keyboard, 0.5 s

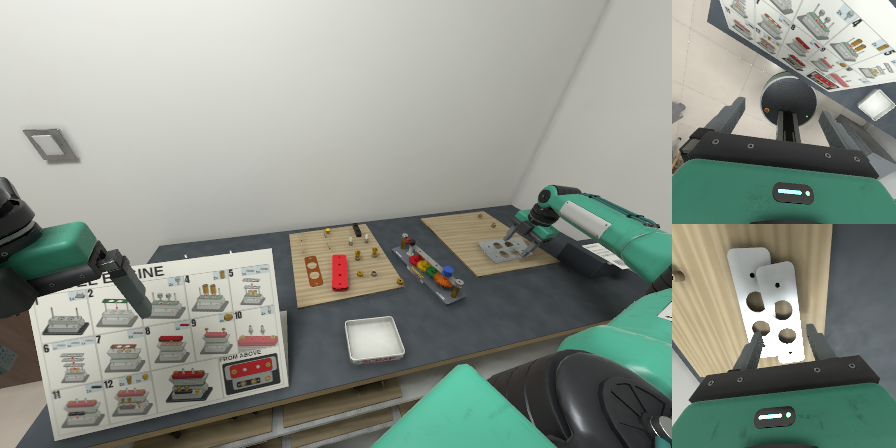R 637 498 622, -5 98 18, 26 19 -95, 64. L -296 243 148, 0 100 0, 85 0 53, 110. Base. Head -32 33. Camera 560, 0 55 84, 100 0 0

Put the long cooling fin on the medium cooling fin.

R> d2 f2
